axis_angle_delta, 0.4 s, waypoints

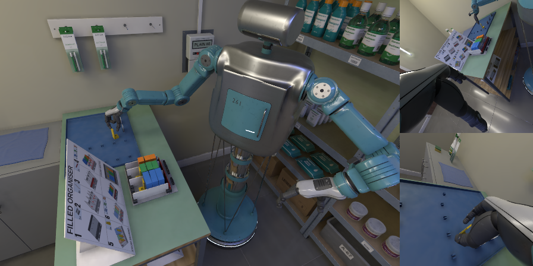R 378 -600 118, 15 4 -99, 23 -97 -1, 18, tips 15 24 125, 15 69 125, 6 44 74. L 400 330 302, 0 0 -100, -42 91 0, 96, tips 15 12 123, 21 -106 124, 4 -106 125. Base. Camera 886 265 857, -66 -41 -63, -57 82 6

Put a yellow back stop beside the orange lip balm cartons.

right position: -1.7 -4.9 -1.3; rotation: -0.01 0.04 -1.00 24.1; gripper: 1.8; thumb: 0.0 0.0 0.0; index: 0.0 -0.1 0.0; middle: 0.0 0.0 0.0
left position: 0.0 0.0 0.0; thumb: 0.0 0.0 0.0; index: 0.0 0.0 0.0; middle: 0.0 0.0 0.0
base: 0.0 0.0 0.0
